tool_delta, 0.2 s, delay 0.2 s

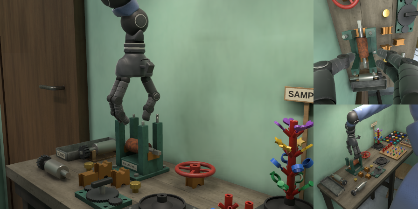R -65 181 965, -2 100 1, -84 -1 -54, 52, tips 0 -38 176, 15 36 178, -15 37 178. Camera 1172, 0 15 99, 100 1 0

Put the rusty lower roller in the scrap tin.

R503488545501500481501t500500500i500500500m500500500
